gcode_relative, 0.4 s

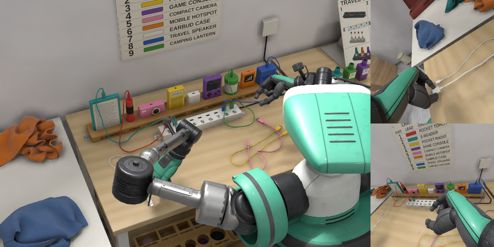R 511 -88 229, 8 74 -67, 99 -11 0, 12, tips 14 28 124, 15 65 125, 7 44 74, -10 40 66, -22 39 59. L 428 306 64, 1 -6 -100, 17 -98 6, 3, tips 15 -34 124, 16 -60 126, 7 -44 66, -9 -40 59, -21 -40 53. Base. Camera -596 688 1324, 67 -31 -67, -41 -91 1

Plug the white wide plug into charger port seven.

T1 G91 G1 X-9.8 Y1.5 Z9.0 A-0.1 B0.0 C16.9 S11.7
T2 G91 G1 X9.0 Y-58.7 Z24.9 A-17.0 B-4.6 C-11.8 S0.0
T2 M100 (middle) 0.1 -1.1 -2.5
T2 M100 (ring) -1.0 -0.8 -0.5
T2 M100 (little) -0.3 -0.8 -1.9
